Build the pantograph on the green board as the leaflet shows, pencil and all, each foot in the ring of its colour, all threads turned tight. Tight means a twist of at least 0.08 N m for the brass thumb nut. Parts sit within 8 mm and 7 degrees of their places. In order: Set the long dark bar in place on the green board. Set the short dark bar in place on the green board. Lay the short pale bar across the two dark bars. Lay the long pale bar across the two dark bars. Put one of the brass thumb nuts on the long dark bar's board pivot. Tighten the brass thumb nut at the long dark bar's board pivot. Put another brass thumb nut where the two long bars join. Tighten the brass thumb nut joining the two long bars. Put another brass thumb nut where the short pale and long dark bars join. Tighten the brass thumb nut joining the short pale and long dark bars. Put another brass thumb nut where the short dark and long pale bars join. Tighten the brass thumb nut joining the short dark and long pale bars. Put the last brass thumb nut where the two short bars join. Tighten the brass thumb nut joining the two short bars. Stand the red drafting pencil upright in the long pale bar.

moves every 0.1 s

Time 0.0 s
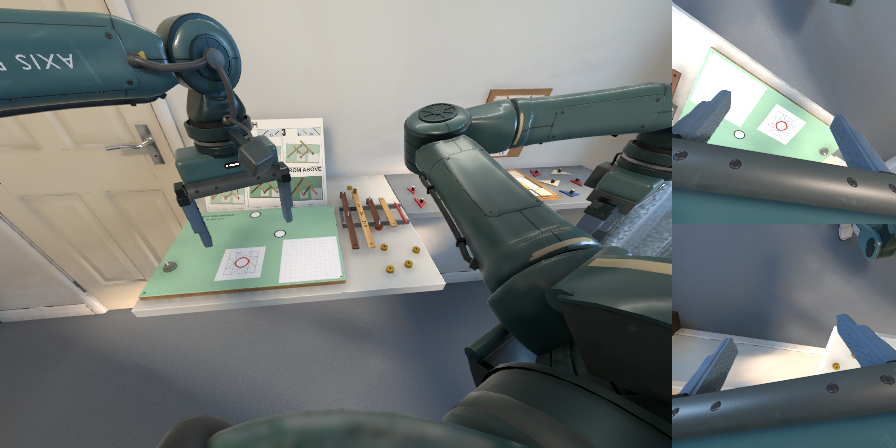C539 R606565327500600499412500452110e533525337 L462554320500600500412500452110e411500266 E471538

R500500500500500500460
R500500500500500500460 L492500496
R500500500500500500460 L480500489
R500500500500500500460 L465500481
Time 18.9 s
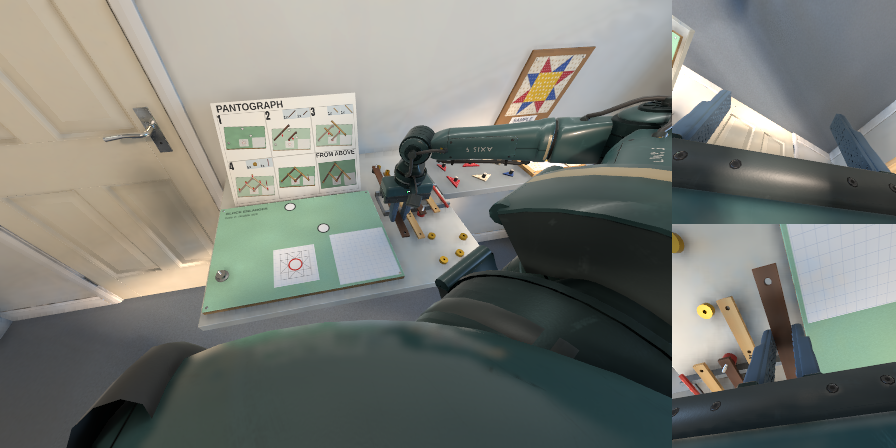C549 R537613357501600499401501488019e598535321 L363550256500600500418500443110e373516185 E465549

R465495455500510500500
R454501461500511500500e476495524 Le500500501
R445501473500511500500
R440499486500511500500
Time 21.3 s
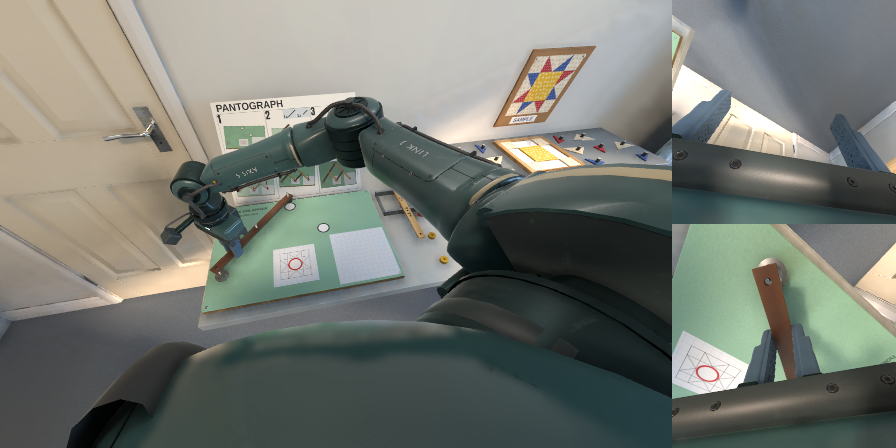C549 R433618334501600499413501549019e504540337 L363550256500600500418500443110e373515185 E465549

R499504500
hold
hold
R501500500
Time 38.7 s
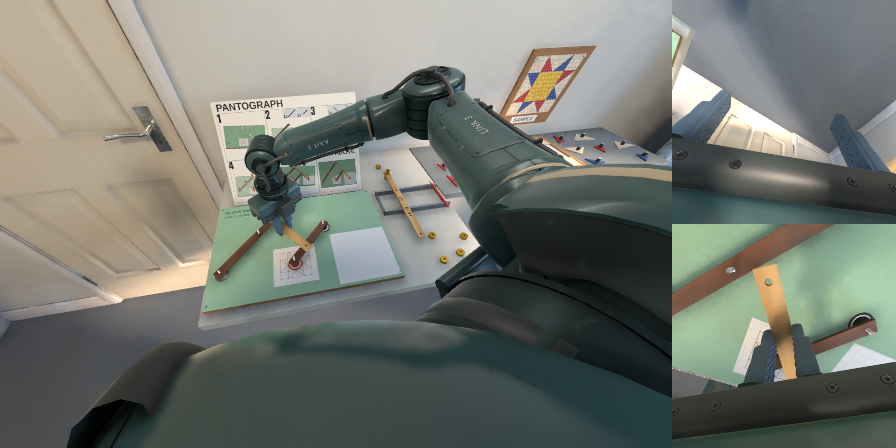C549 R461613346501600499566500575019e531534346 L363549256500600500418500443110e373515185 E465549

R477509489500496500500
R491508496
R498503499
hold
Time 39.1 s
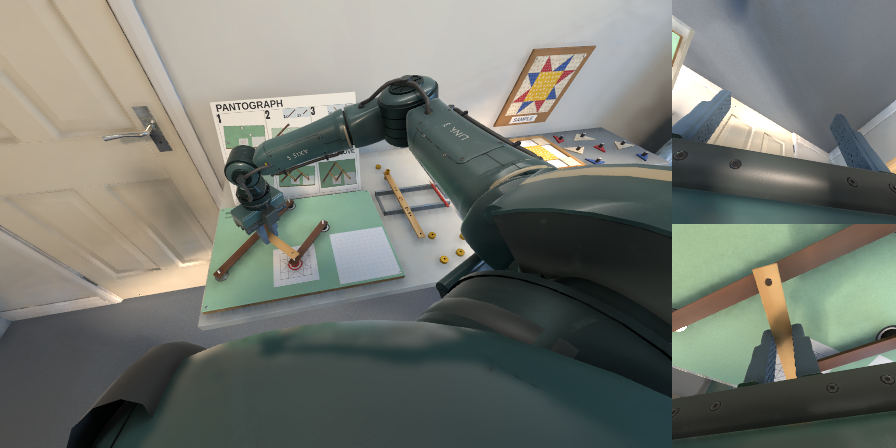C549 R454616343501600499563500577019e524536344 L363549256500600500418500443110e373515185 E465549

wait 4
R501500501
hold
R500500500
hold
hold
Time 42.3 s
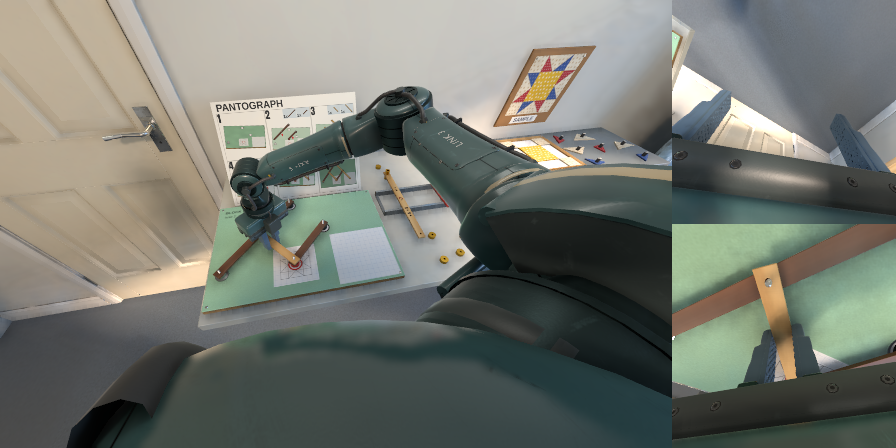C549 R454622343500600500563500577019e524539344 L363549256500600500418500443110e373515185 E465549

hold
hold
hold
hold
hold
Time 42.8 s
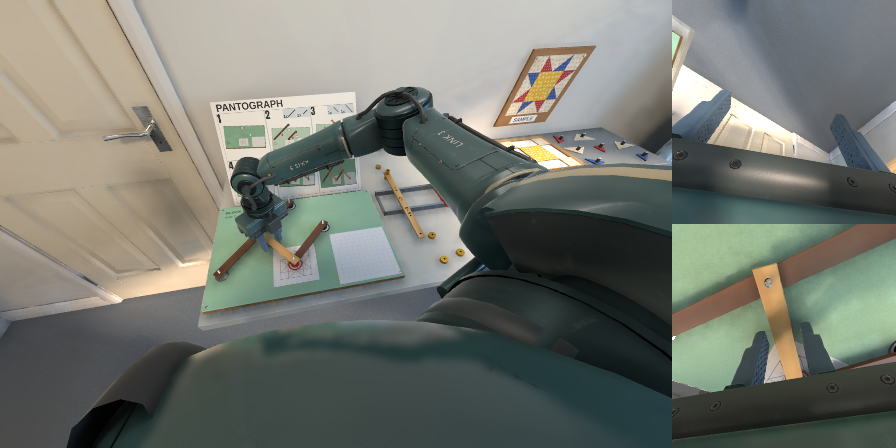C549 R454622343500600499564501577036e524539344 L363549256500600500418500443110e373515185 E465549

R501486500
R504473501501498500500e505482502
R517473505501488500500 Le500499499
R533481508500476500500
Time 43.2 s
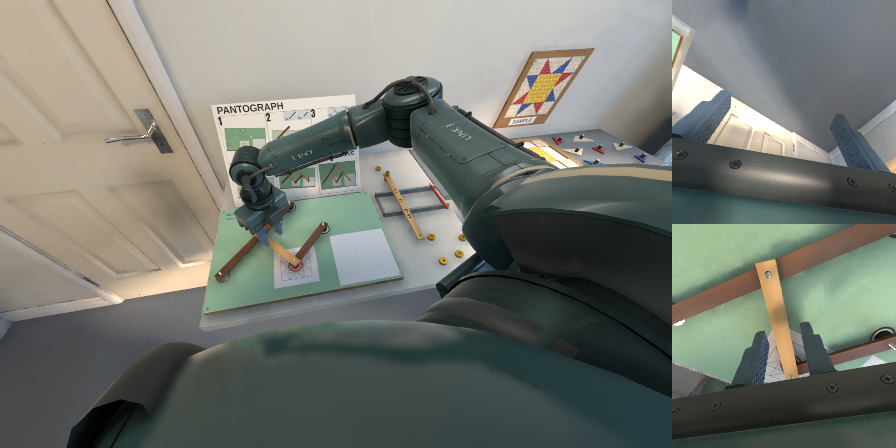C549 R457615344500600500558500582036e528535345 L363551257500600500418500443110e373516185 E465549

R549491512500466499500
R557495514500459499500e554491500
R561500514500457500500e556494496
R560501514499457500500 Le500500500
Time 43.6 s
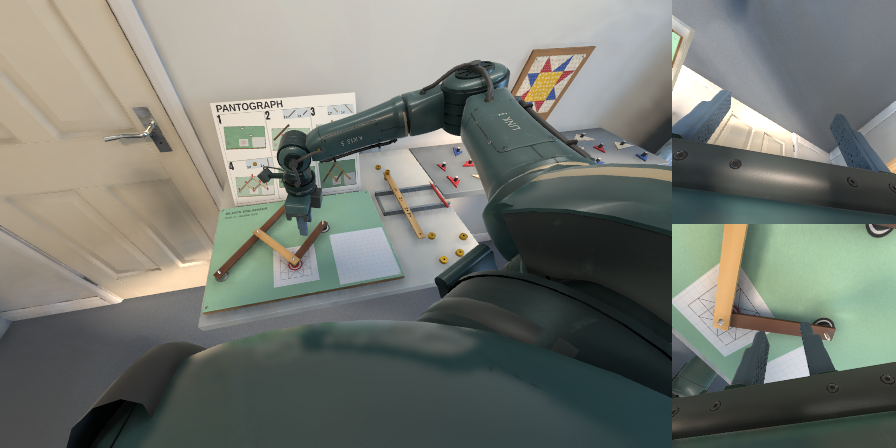C549 R477611349500600500512500599036e551531345 L363550256500600500418500443110e373515185 E465549

R560501514499457499500
R560500515500456499500
R560500515500456500500
R561501514500457500500
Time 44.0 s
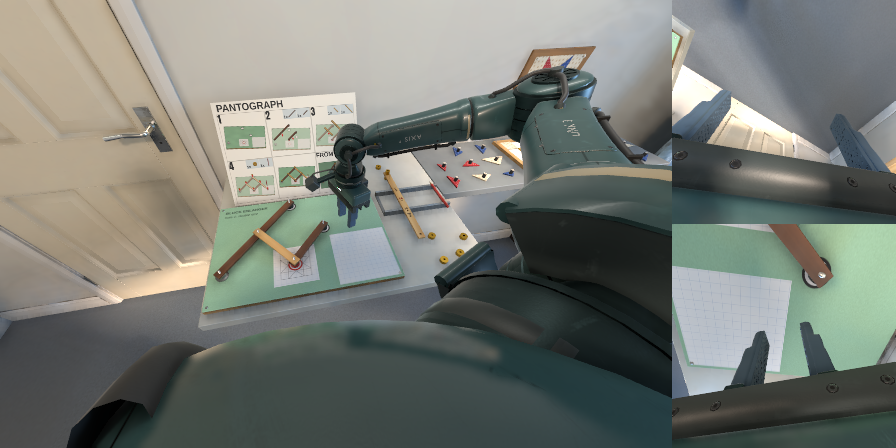C549 R507611356500600499443501582036e575532338 L363550256500600500418500443110e373516185 E465549

R561500514500456499500
R560500515500456499500
R560500515500456499500
R559500514500457500500
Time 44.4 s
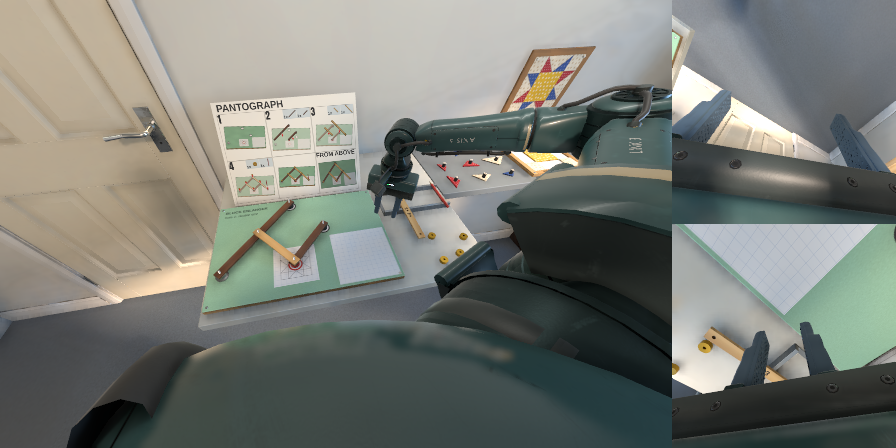C549 R534611362500600499405500530036e594534325 L363550256500600500418500443110e373516185 E465549

R553501512500461500500
R543503510500468499500
R526510507500480499500
R512516503500490499500
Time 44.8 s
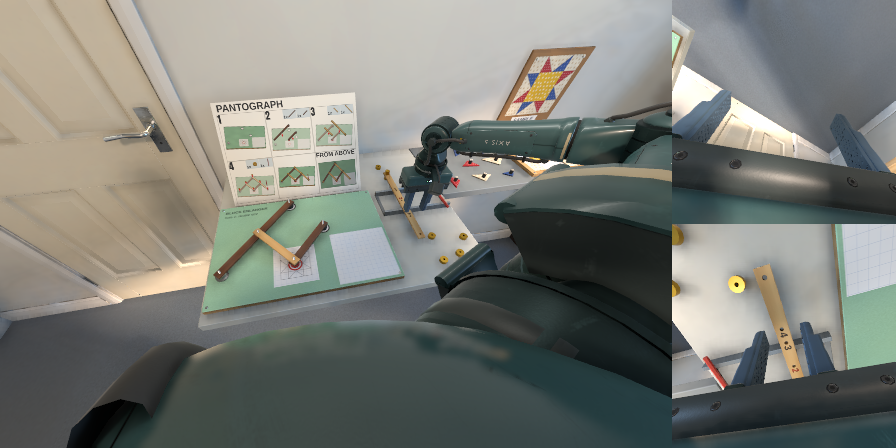C549 R552613367500600499401500485036e601535316 L363550256500600500418500443110e373516185 E465549

R504513501
hold
hold
hold
hold
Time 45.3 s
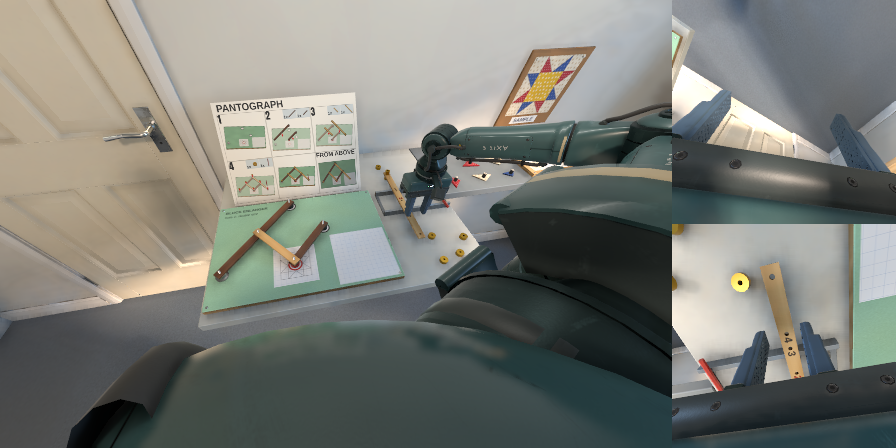C549 R553616367501600499402501482036e601535317 L363550256500600500418500443110e373516185 E465549

hold
R499500500
hold
R499500500
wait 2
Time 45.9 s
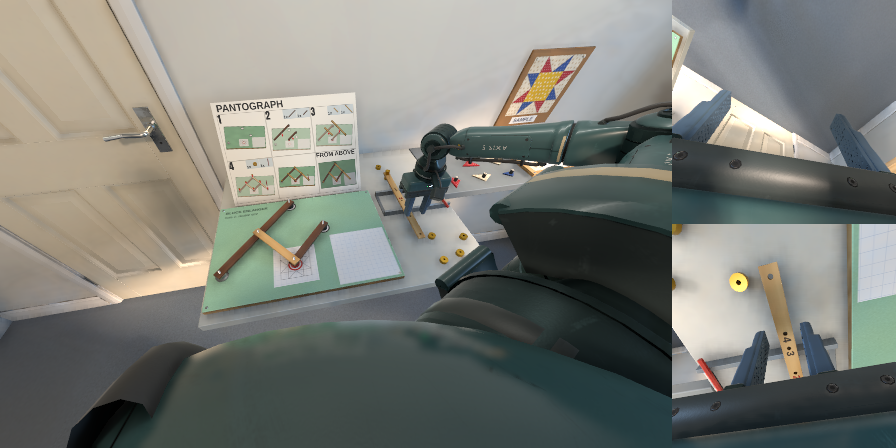C549 R553616367501600499402501482036e601535317 L363550256500600500418500443110e373516185 E465549

R501510500
R501520500
R501522500
R500519500
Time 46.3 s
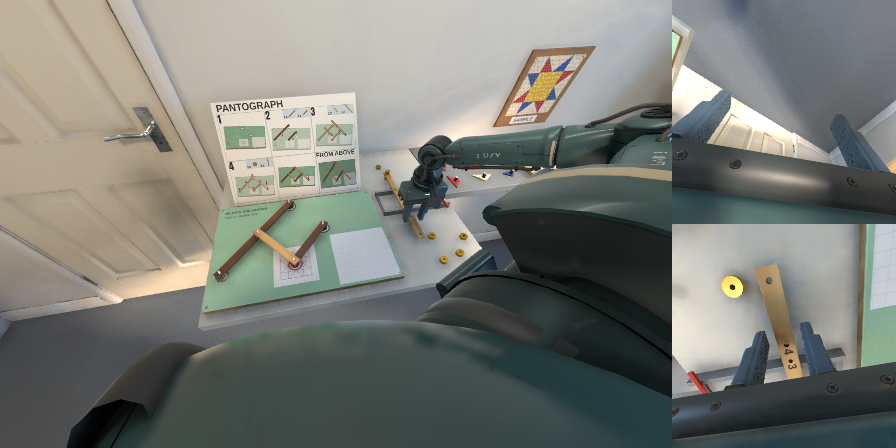C549 R553624367501600499402501482036e599535319 L363550256500600500418500443110e373516185 E465549

R500511500
hold
hold
R500500500501500500464
hold
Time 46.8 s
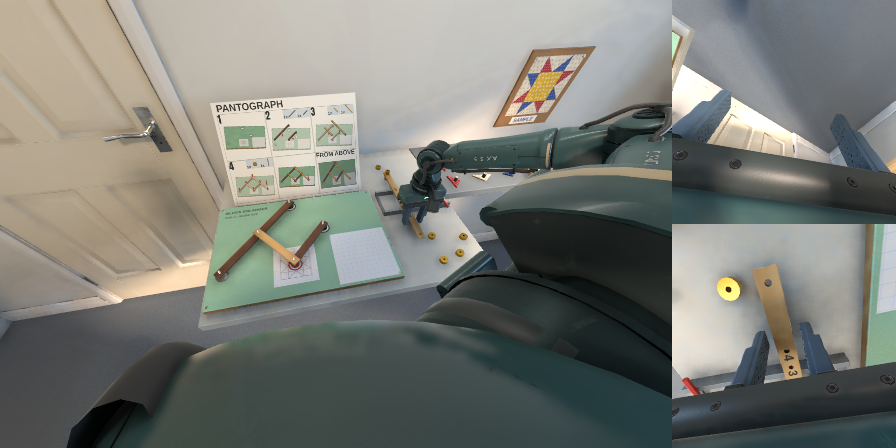C549 R553626367501600499402501482036e599536320 L363550256500600500418500443110e373516185 E465549

hold
hold
hold
hold
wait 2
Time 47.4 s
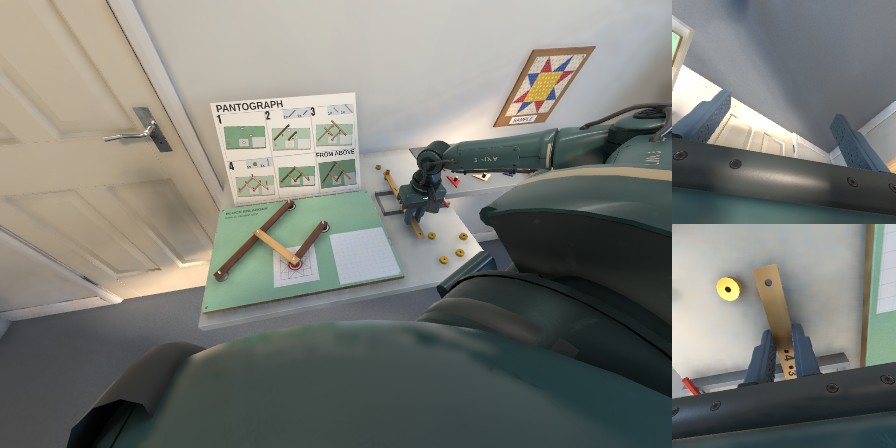C549 R553626367501600500402501482019e599536320 L363550256500600500418500443110e373516185 E465549

R500485500
R498471500500502501500
R488467501500511501500
R475473502500521500500
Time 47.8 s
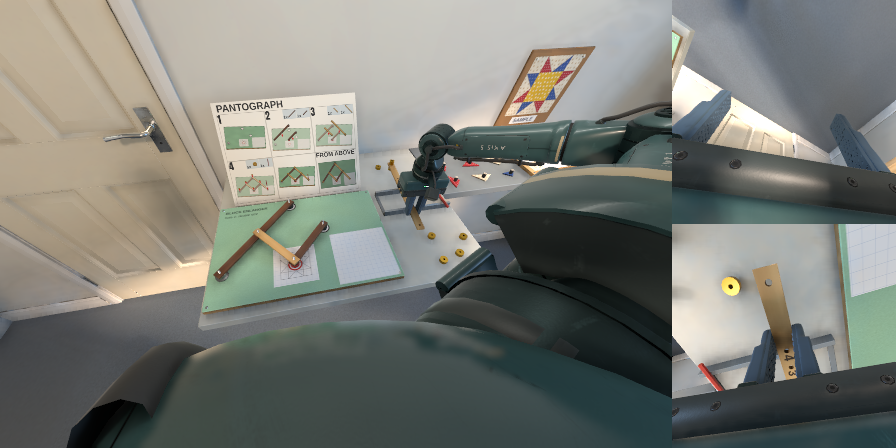C549 R551616367500600500401500489019e600535318 L363550256500600500418500443110e373516185 E465549

R459484504500533500500e480494523 Le500501500
R448495505500544500500
R443499506500549500500
R441501504500551501500
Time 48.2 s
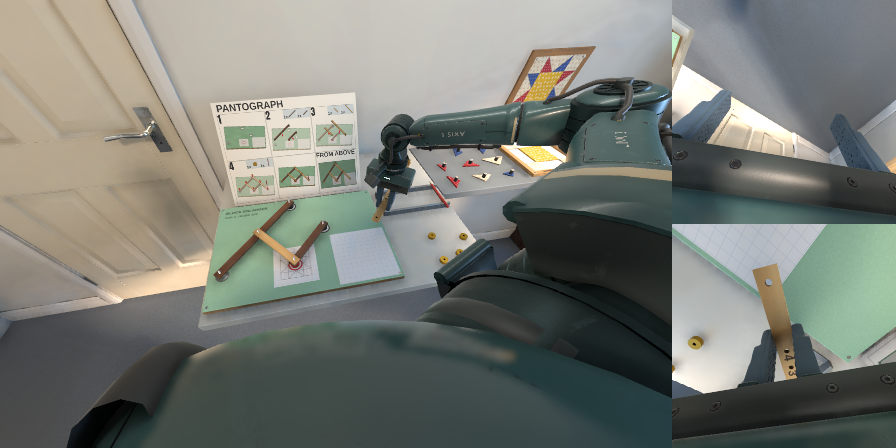C549 R527612369501600499417501555019e588532330 L363550256500600500418500443110e373516185 E465549

R440500505500551501500
R440500505500552501500e450495527
R441500505501551500500
R442499506501551500500
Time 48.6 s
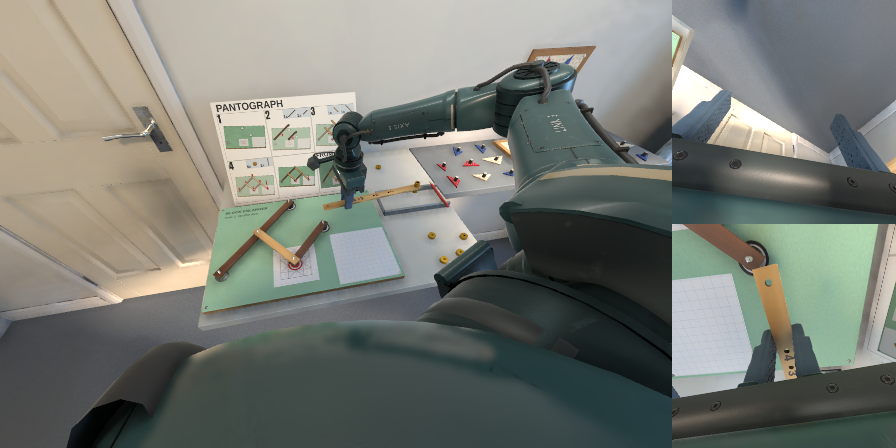C549 R501612371500600499479501598019e567531341 L363550256500600500418500443110e373516185 E465549

R441500505500552500500
R443500505500550500500
R448499504501545500500
R457500503501537501500
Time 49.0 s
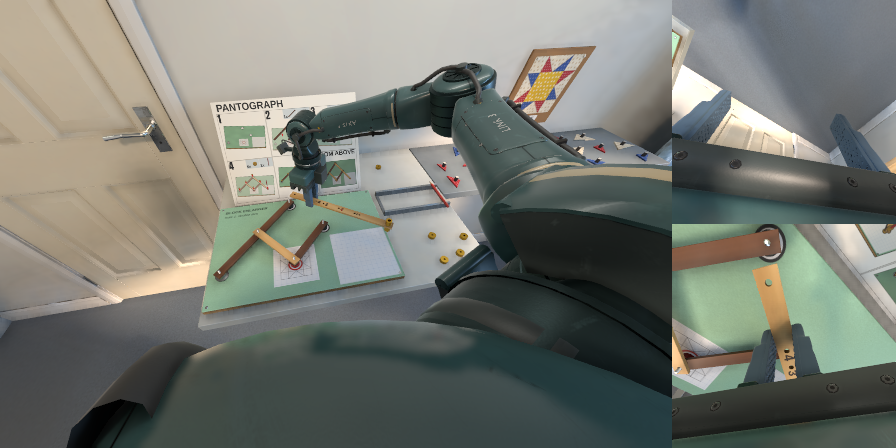C549 R477612373501600499548501588019e544532346 L363550256500600500418500443110e373516185 E465549

R472506502501525501500
R485512502500514500500
R494509501500506500500
hold
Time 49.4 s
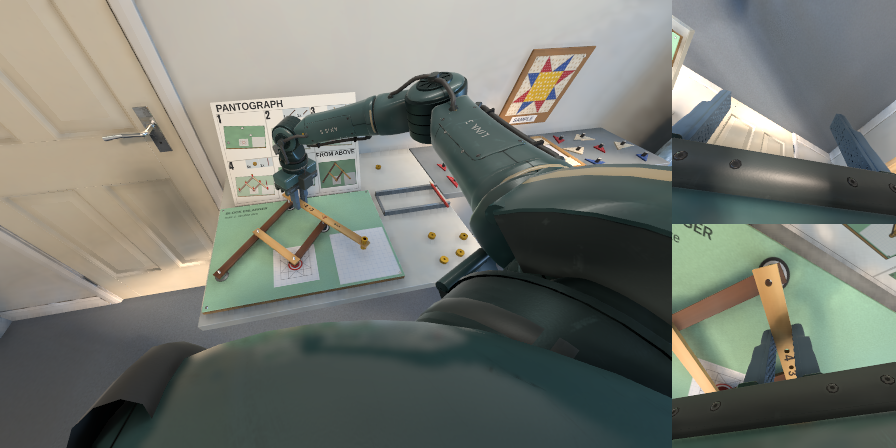C549 R471616374500600499564501577019e535535346 L363550256500600500418500443110e373516185 E465549

R501500500
hold
hold
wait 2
R501500500
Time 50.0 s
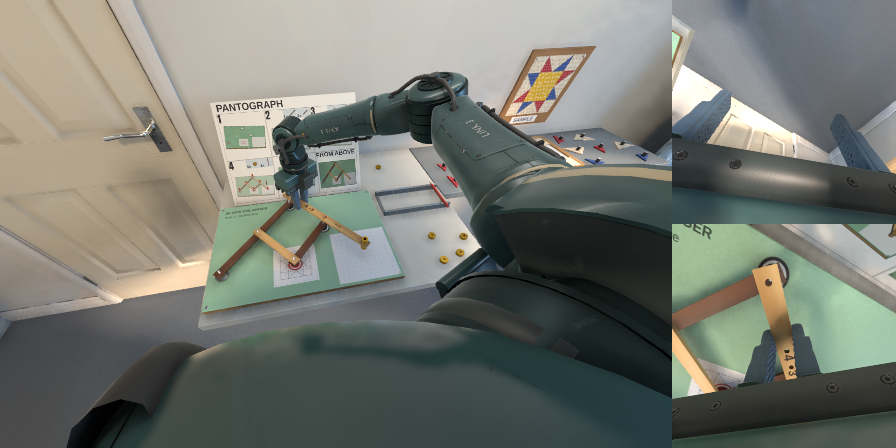C549 R471616374500600499564501577019e536535346 L363550256500600500418500443110e373516185 E465549

hold
hold
hold
R500503500
R499505500
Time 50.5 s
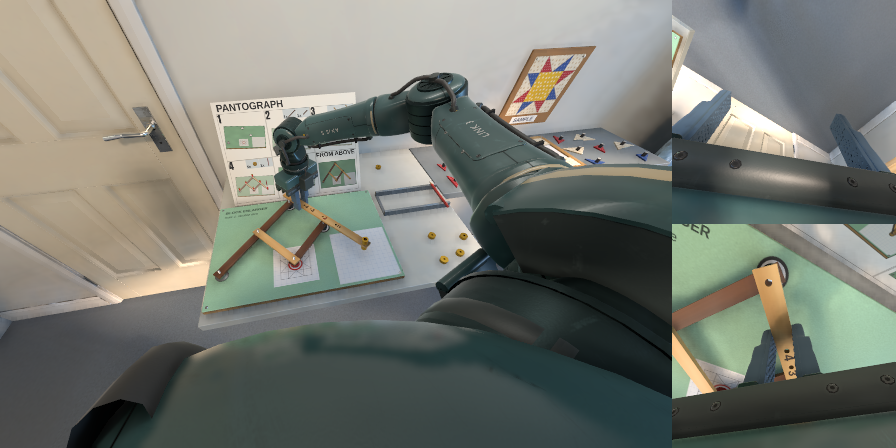C549 R471617374500600499564501577019e536535346 L363550256500600500418500443110e373516185 E465549

R499505500e496500500
R499504500e496499500
hold
hold
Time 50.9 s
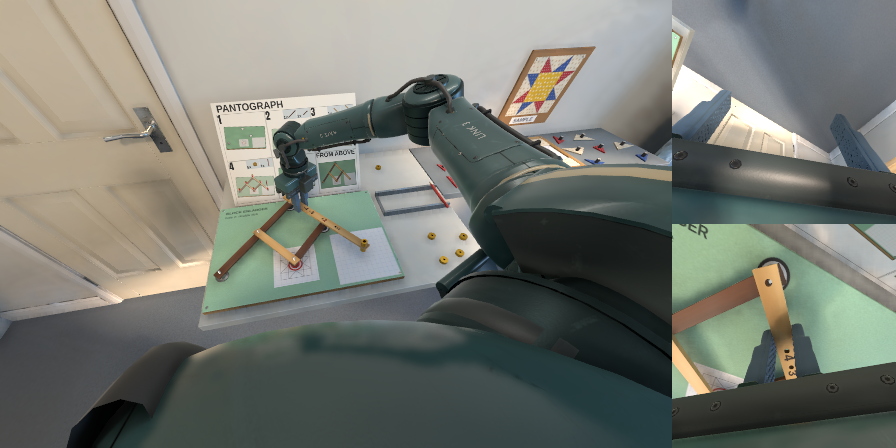C549 R471619374500600499564500577019e535536346 L363550256500600500418500443110e373516185 E465549

hold
hold
R501502500499501500500
R501504500
R500504500
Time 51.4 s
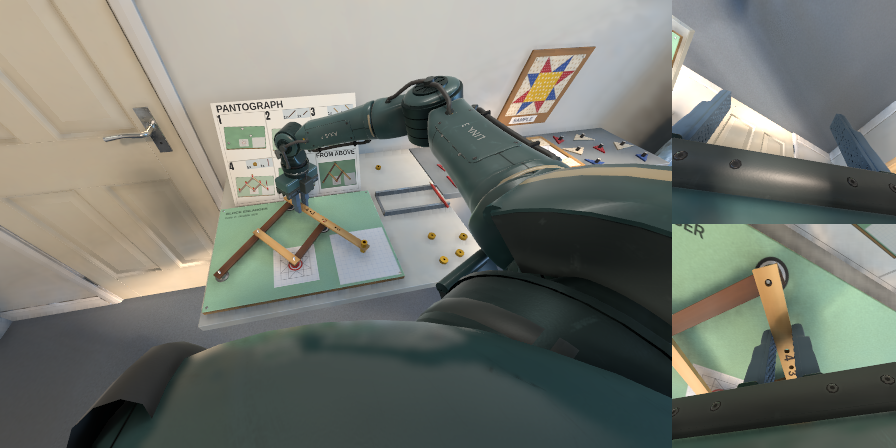C549 R471620374500600498564501577019e534536346 L363550256500600500418500443110e373516185 E465549

R500503499
hold
R500501500
hold
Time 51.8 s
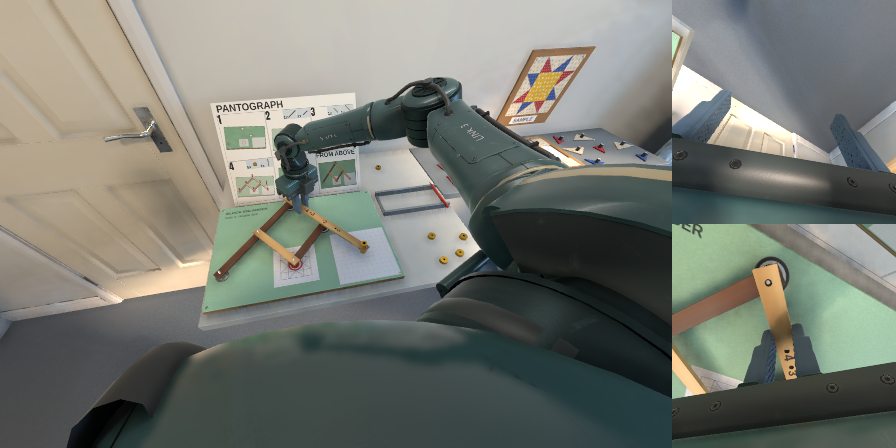C549 R471620374500600499564501577019e534537346 L363550256500600500418500443110e373516185 E465549

R500500500
hold
R500503500
R500506500
R500507500
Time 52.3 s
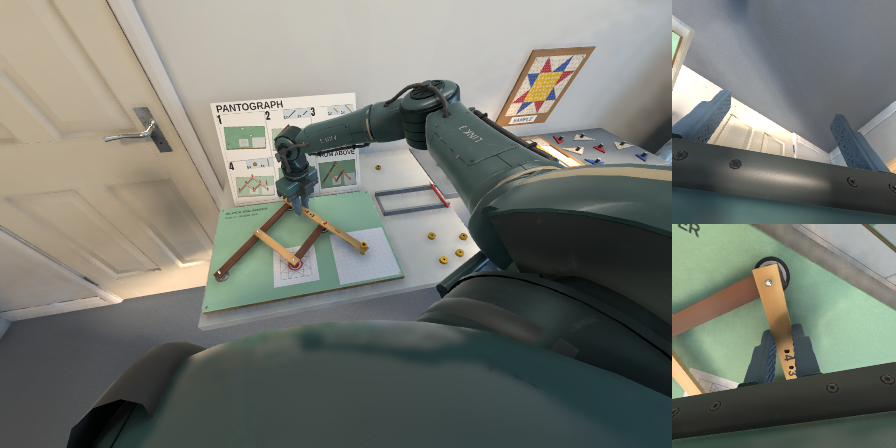C549 R471622374500600498564501577019e534538346 L363550256500600500418500443110e373516185 E465549

R500505500
hold
R500501500
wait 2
R500501500500500500517
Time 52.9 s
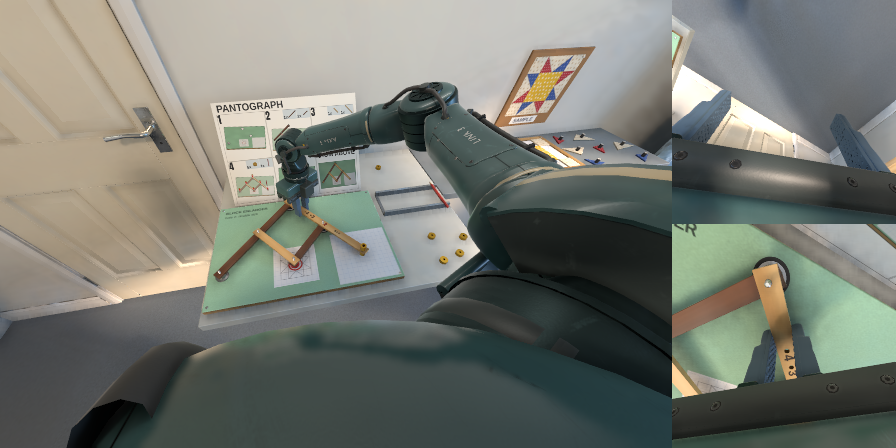C549 R471623374500600498564501577019e534538346 L363550256500600500418500443110e373516185 E465549

hold
hold
hold
hold
hold
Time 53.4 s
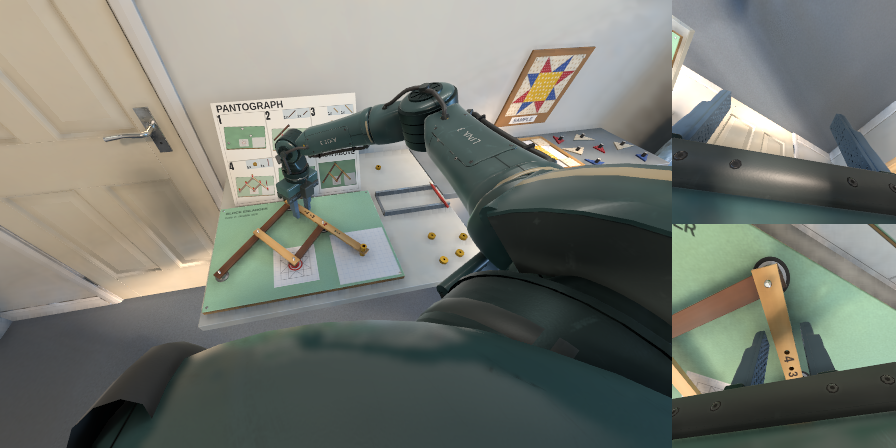C549 R471623374500600498564501577036e534538346 L363550256500600500418500443110e373516185 E465549

R500486500
R503473499
R518472497
R536479493500501500500
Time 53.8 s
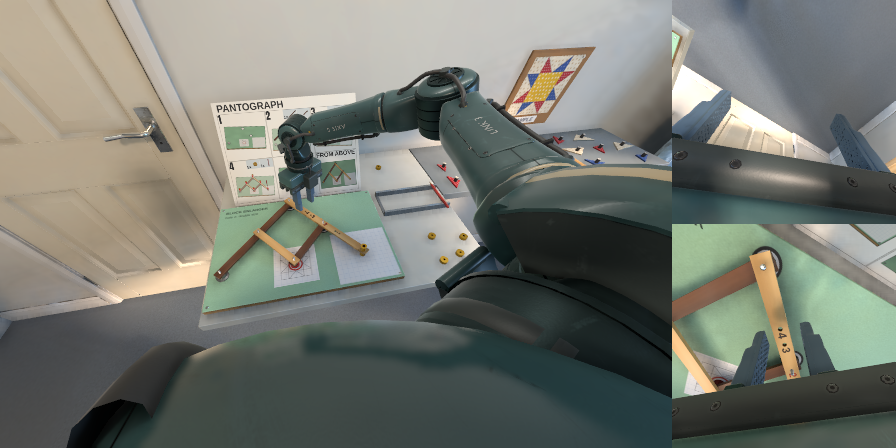C549 R474615373500600499564501577036e539534346 L363550256500600500418500443110e373516185 E465549

R550489490500502499500
R557497489500502499500
R560500488499502500500
R560500488499502500500
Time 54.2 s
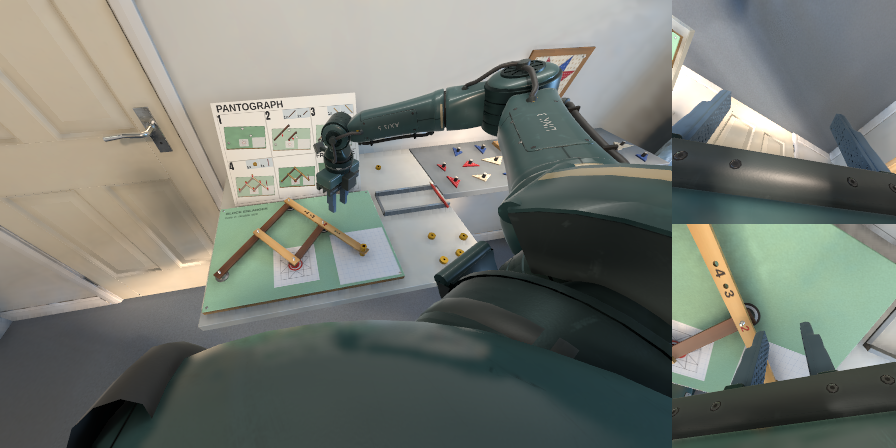C549 R501612368500600499567501574036e563531343 L363550256500600500418500443110e373516185 E465549

R560500488500502500500
R559500488500502500500
R560500487500502499500
R560501487500502499500
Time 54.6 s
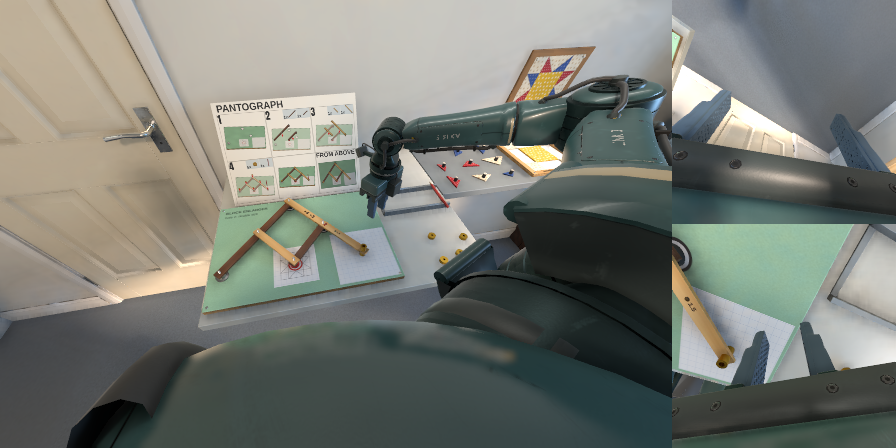C549 R528611362500600499569500572036e587532331 L363550256500600500418500443110e373516185 E465549

R560501488499502500500
R560500488499502500500
R559500488500502499500
R558501488500502499500e529512453
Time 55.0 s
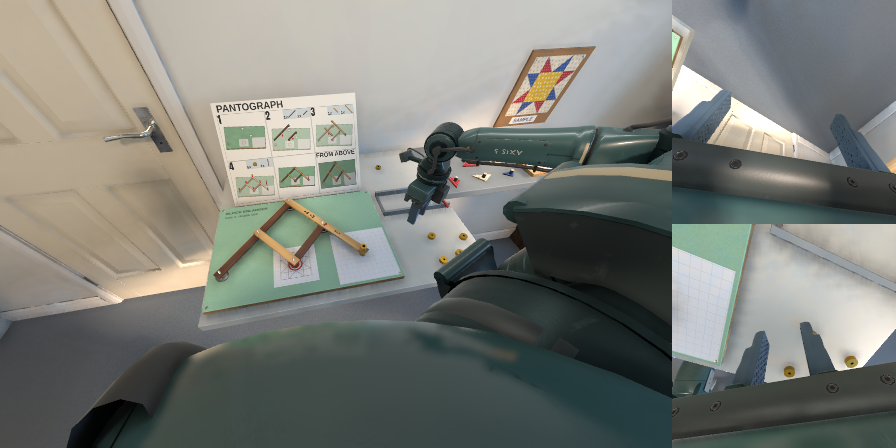C549 R554611357500600499571500570036e605535311 L363550256500600500418500443110e373516185 E465549

R547506491500502500500
R533512493
R518518497
R506521499
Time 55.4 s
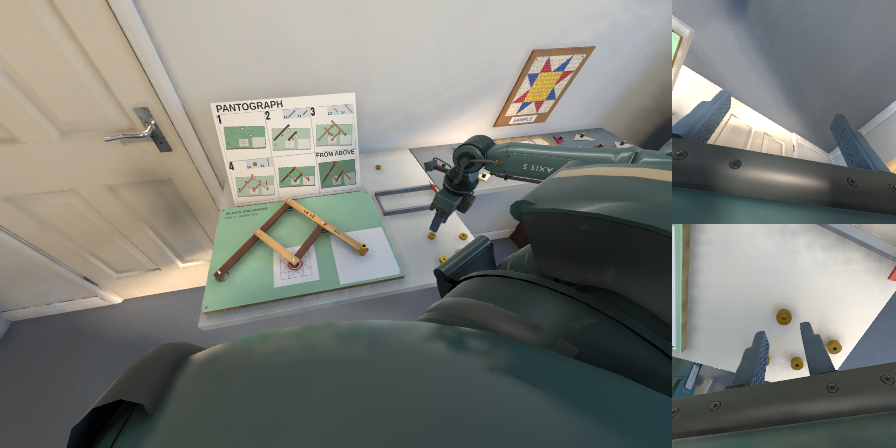C549 R566617354500600499572501569036e611538300 L363550256500600500418500443110e373516185 E465549

R500514500
hold
hold
hold
R500510501
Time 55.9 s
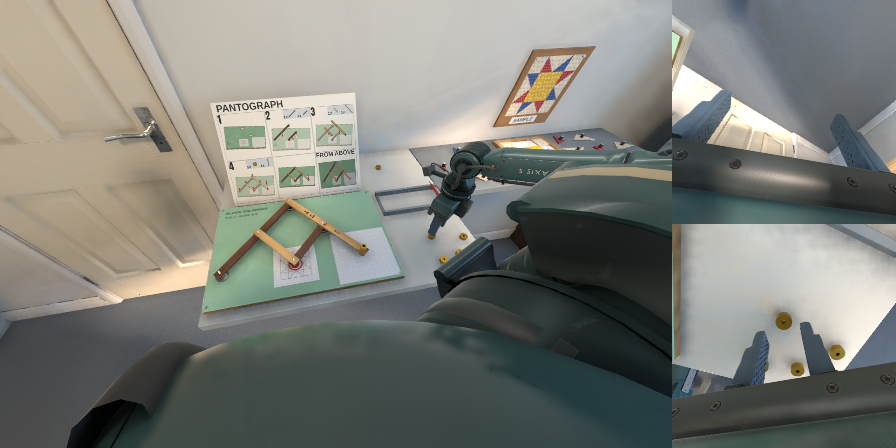C549 R566619354500600499572500569036e611538301 L363550256500600500418500443110e373516185 E465549

R499520501
R499522500
R500519500
R500511500
